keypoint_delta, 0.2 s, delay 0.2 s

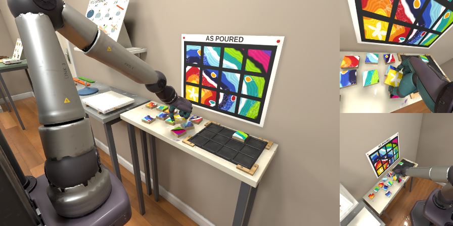R 35 375 702, -8 96 26, 96 1 27, 29, tips 15 16 124, 16 76 126, 6 45 63, -10 42 57, -22 41 51. Base. Camera 437, -1 45 89, 100 2 0

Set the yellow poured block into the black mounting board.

R534500467507501493474500497t501514498i501486498m500500500r500500500l501499501
